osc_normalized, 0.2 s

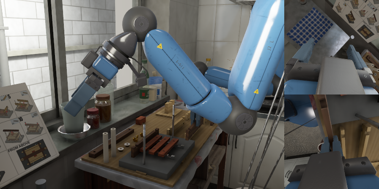R 339 -130 110, 0 -1 -100, 100 -4 0, 11. L 475 465 335, 55 34 -76, 53 -85 0, 94. Base. Camera 97 915 496, 41 -88 -24, -90 -43 1

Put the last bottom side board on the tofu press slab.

[0.060, 0.339, 0.043, 0.000, 0.000, 0.000, 0.99, 0.000, 0.000, 0.000, 0.000, 0.000, 0.000, -1.00, 0.000, 0.000, 0.000]
